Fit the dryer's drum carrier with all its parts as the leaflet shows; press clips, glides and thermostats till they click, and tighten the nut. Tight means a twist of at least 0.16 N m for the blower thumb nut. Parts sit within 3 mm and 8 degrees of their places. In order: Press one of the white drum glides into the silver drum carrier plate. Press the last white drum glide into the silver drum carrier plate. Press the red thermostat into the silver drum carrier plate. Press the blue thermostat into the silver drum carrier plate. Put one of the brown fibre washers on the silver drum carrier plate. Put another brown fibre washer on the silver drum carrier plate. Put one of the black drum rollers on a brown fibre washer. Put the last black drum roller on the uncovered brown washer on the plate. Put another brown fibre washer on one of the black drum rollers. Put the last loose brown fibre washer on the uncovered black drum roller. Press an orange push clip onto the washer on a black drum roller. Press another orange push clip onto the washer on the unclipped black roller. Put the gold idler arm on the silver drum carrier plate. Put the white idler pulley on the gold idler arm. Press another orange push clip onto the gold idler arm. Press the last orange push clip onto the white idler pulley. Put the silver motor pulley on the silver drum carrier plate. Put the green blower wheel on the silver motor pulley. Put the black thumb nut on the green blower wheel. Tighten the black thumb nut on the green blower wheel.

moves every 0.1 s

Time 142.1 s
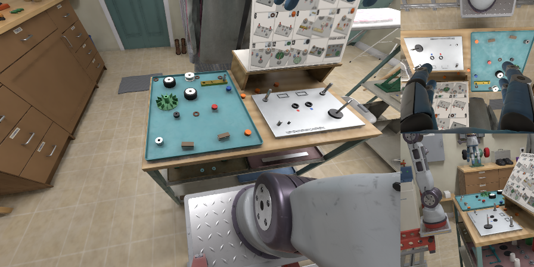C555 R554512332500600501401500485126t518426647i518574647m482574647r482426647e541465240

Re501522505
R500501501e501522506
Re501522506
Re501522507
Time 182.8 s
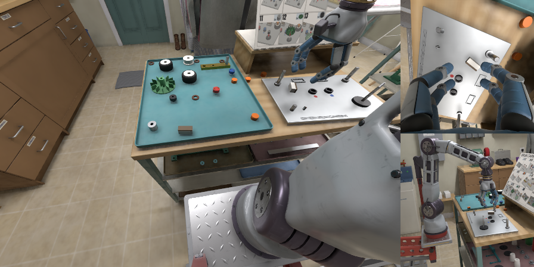C555 R584557348500600500461500592050t518467646i518533646m482534646r482467646e548464266

R504507505500534500500
R504510505500533500500
R505512504500532500500
R504512504500530500500
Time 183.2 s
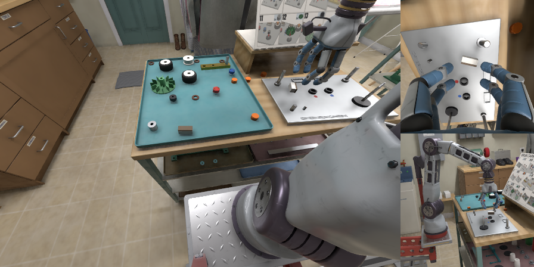C555 R586561350500600500507500600050t518467646i518533646m482534646r482467646e550465269

R503510503500524499500
R502508502500517499500
R502504501500509500500
hold
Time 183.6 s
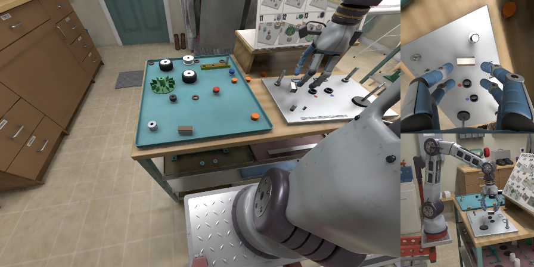C555 R587563350500600500527500596050t518467646i518533646m482534646r482467646e551465271

R500500500
hold
hold
R500506499
